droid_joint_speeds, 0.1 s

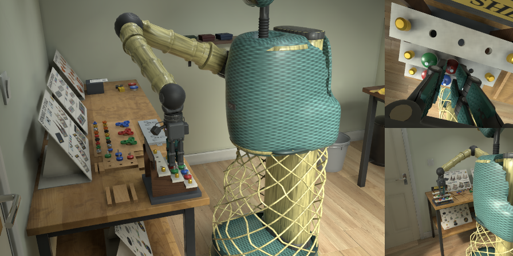R joints 116 7 69 110 -70 -66 -75, 549 196 109, 0 0 -100, -18 -98 0, 19. Torso joints 542. Base. Camera 1031 1366 711, -40 -84 -36, -90 44 -3

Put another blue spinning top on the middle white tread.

[0.16, 0.11, 0.09, 0.05, 0.17, -0.10, -0.08, 0.83, 0.000, 0.000, 0.000, 0.00]
